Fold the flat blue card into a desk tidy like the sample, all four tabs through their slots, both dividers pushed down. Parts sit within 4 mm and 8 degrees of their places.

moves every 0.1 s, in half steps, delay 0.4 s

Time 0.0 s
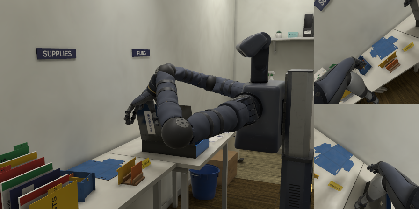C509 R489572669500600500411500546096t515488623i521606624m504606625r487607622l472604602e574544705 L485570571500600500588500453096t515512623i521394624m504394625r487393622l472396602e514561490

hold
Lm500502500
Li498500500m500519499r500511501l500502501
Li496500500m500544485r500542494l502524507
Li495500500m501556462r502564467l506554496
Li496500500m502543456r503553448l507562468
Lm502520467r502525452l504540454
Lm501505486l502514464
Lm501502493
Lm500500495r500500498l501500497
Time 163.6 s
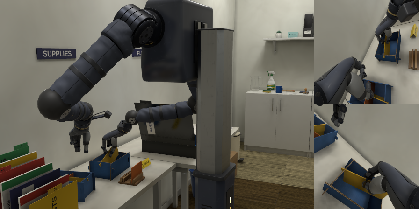C509 R439623635491600502405491528000t515541624i523554625m507553625r490543556l478542551e545560625 L421604584500600500541500409034t517478607i520465572m504394625r492401624l479461560e425537484

hold
R503518498499504498500t501518493i499490496
hold
R503518498499502498500
R503518498500502500500
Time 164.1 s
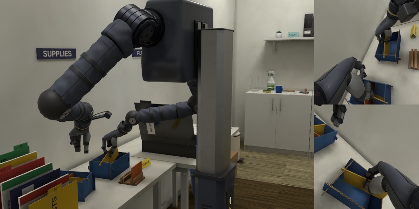C509 R440623635490600502405490529000t515541624i523554625m507553625r490543556l478542551e546561624 L421604584500600500541500409034t517478607i520465572m504394625r492401624l479461560e425537484

R505518497498504501500
R505518497
R503520498499502498500
R503520498499502498500
R505520497499504498500
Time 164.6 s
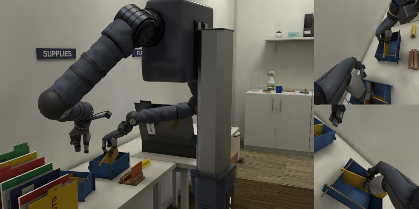C509 R440623635489599502406489531000t515541624i524554625m507553625r490543556l478542551e546561623 L421604584500600500541500409034t517478607i520465572m504394625r492401624l479461560e425537484

hold
R505518497500502500500
R503518498498502501500
R503520498
R505520497499504498500
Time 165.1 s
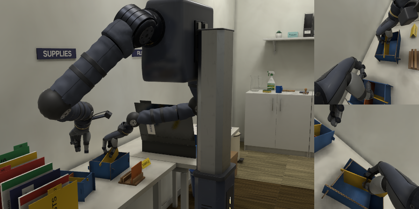C509 R440624634487599502407487534000t515541624i524554625m507554625r490543556l478542551e546561621 L421604584500600500541500409034t517478607i520465572m504394625r492401624l479461560e425537484

R505520497499504498500
R503520498497504499500
R503520498
R505522497499502498500t503519492
R503522498497504499500
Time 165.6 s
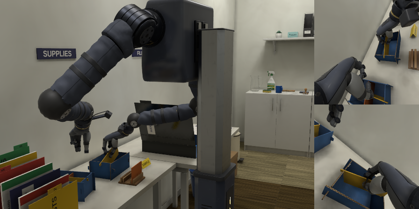C509 R440624634485599503408485536000t514541624i524554625m507554625r490543556l478542551e547562619 L421604584500600500541500409034t517478607i520465572m504394625r492401624l479461560e425537484

R503522498497504499500
R505524497497502499500
R503524498497502499500
R503524498497504499500e499502496
R503524498496504501500e501500502
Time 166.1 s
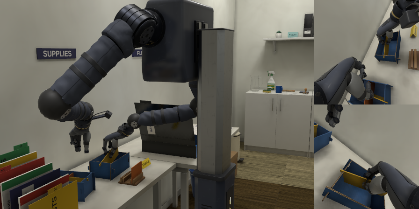C509 R440624634484599503409484538000t514541624i524553625m507554625r490543556l478542551e547562616 L421604584500600500541500409034t517478607i520465572m504394625r492401624l479461560e425537484

R503526498496504501500e501500504
Re499500503
R502530496
R502534496494502499500
R503538498
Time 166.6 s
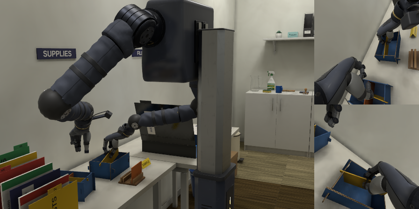C509 R440624634482598504410482540000t514541624i524553625m507554625r490543556l478542551e548562615 L422604584500600500541500409034t517478607i520465572m504394625r492401624l479461560e425537484

R504542499496502498500
R504552499
R506560498
R509560499
hold
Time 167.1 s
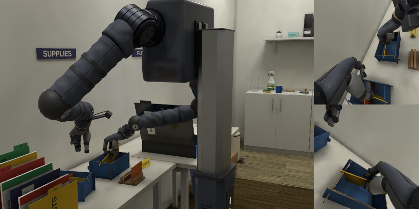C509 R440625633481598504411481541000t513540624i524552624m507553624r490544555l478542550e548562615 L422604584500600500541500409034t517478607i520465572m504394625r492401624l479461560e425537484

hold
R494506506500500500500
hold
hold
hold
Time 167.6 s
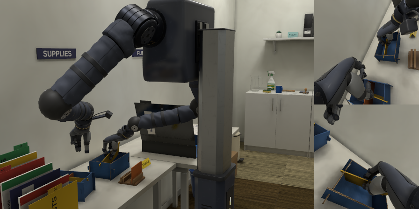C509 R439625633481598506411480540000t513538624i523550624m506551623r490543553l478542550e546563614 L422604584500600500541501409034t517478607i520465572m504394625r492401624l479461560e425537484

hold
R499506503491500489500 L500502500
R496504505486500476500
R495502503486498471500
R495500503485498474500
